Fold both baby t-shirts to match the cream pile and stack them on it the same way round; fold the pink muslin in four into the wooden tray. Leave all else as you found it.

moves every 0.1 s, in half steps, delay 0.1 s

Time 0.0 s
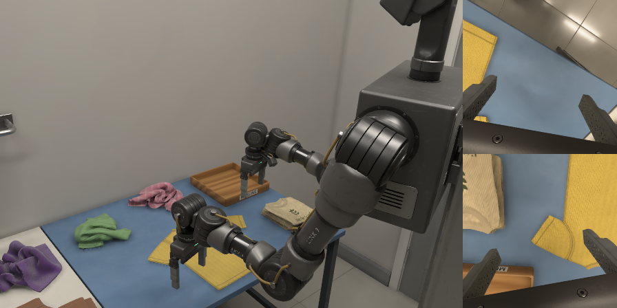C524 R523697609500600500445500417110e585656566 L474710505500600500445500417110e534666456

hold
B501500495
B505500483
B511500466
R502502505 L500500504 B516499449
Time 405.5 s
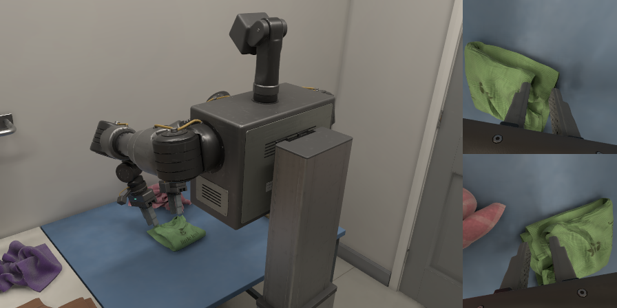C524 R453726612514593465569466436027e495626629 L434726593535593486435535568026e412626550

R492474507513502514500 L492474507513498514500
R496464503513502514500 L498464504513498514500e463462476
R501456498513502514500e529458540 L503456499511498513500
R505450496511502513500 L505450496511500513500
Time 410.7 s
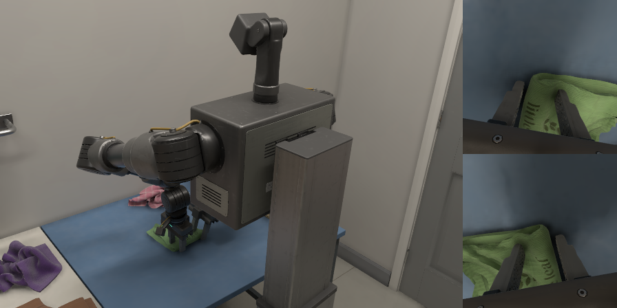C524 R476733587480598500571514431043e509635638 L459733569499598520428485568042e406635541

R498506499 L500506500
R497506501 L500506500
L500506500
R500506500 L500506500
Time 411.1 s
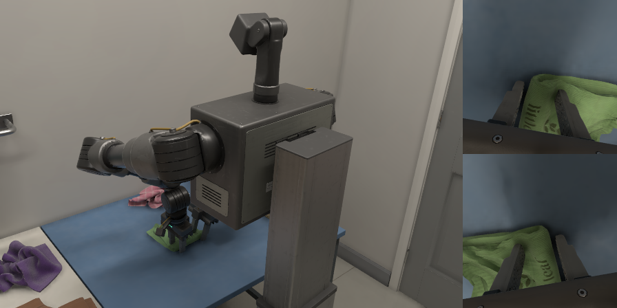C524 R475734587480598500571514431043e509635638 L458734570499598520428485568042e406636541

hold
R497504501498500499495 L499504502498500499495
R496504503 L498504504
R495504504500500500492 L497504505500502500491
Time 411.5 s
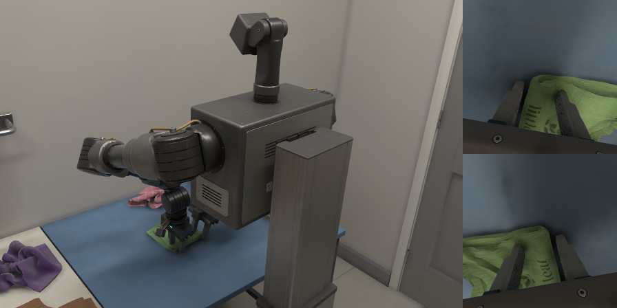C524 R475734587480598500571514431038e510635638 L459734570499598520428486568041e406636541

R495504504 L495504504
R496504503498500499494 L496504503500500500494
R495504504 L495504504
R497504505498500499496 L497504505499500497496
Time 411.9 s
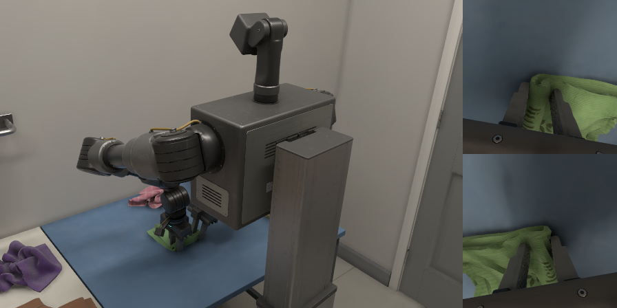C524 R474734588480598500571514431029e510635639 L458734571499598520428485568028e406636541

R495504504 L495504504
R495506504500500500494 L495506504498500499495
R495504504 L495504504
R497506505500500500495 L495504504500500500495
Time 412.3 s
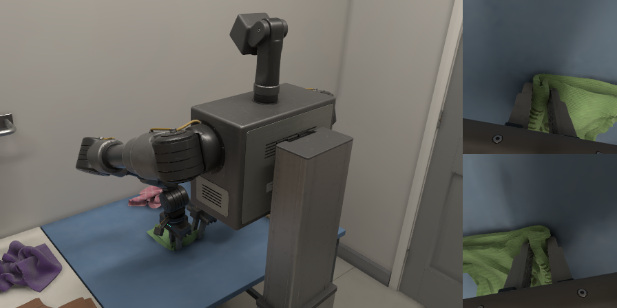C524 R474734588480598500571514431020e510635639 L457734571499598520428486568020e406635541

R496506507 L495504504
R496506507499500497495 L494506503500500500495
R496504507 L493506505
R495506506500500500495 L493504505498500499495
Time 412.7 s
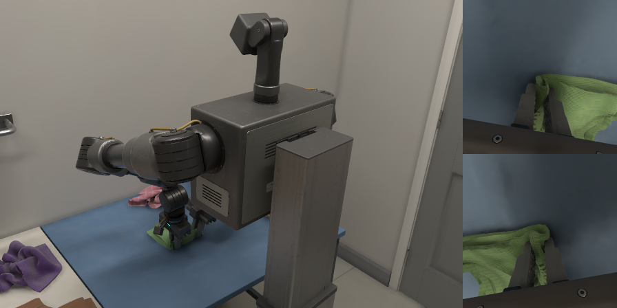C524 R473733589480598499571514431013e510634639 L457734572499598520428485568013e405635540

R495506506500500500500 L493504505
R495506506500500500495 L493506505
R495506506500500500495 L493506505
R495506504
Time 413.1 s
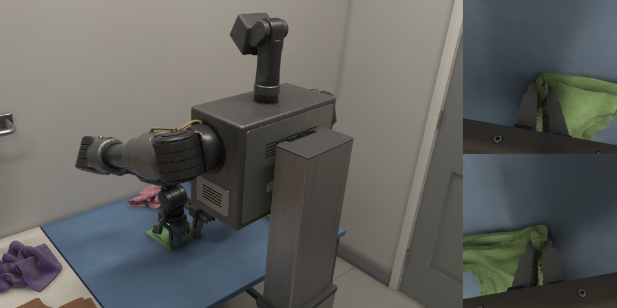C524 R472733590480598499571514431008e510634639 L456733573500598520429486569009e405635540

hold
hold
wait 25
R498490504 L495490502502498501500
R497474505501500498500 L494472503
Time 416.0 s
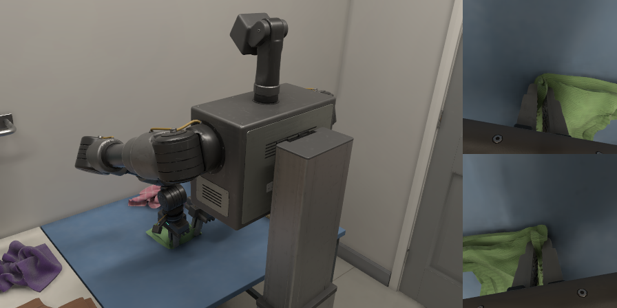C524 R472732590480598499571514431008e510634640 L456733573499598520428486568008e405634540

R497460505503502499500 L494458503
R500450504 L498450504501500503500
R506444510504502502500 L503442508503502504500
R513440518504502505500 L511440517504502505500
